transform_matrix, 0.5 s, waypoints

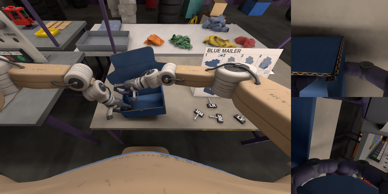R 435 162 114, 9 84 -53, -18 54 82, 1, tips 0 -11 129, 0 7 129. L 354 119 31, 9 -34 -94, 0 94 -34, 4, tips 0 12 129, 0 -9 129. Base. Head 0 55. Camera 95 1 551, 57 0 -82, 0 -100 0
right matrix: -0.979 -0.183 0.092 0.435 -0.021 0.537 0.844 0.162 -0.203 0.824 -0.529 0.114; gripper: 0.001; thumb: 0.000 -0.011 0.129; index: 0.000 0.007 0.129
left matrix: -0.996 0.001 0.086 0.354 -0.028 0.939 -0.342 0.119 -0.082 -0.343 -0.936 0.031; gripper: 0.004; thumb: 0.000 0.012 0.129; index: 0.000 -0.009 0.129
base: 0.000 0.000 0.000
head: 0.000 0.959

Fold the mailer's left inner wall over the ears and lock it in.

right matrix: -0.979 -0.183 0.092 0.435 -0.021 0.536 0.844 0.162 -0.204 0.824 -0.528 0.114; gripper: 0.000; thumb: 0.000 -0.001 0.123; index: 0.000 -0.008 0.119
left matrix: -0.997 0.001 0.083 0.354 -0.019 0.970 -0.241 0.120 -0.080 -0.242 -0.967 0.028; gripper: 0.000; thumb: 0.000 -0.003 0.118; index: 0.000 0.012 0.114
